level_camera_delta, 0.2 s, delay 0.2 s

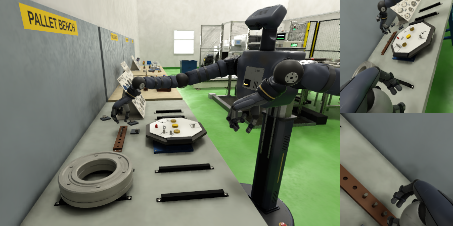R -264 390 1021, 0 100 0, -96 0 -28, 25, tips 15 27 124, 24 67 125, 6 67 125, -10 40 66, -21 39 60. L 247 271 633, 0 100 0, 84 0 -54, 23, tips 15 -28 124, 24 -66 125, 7 -66 125, -10 -40 66, -21 -39 60. Base. Camera 463, 0 32 95, 100 0 0

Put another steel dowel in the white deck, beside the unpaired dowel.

R500507499500500500499t500501500i500500500m500500500r500500499l500500500 L500500500500500500501i500500500m500500500r500500499l500500500 B500500500
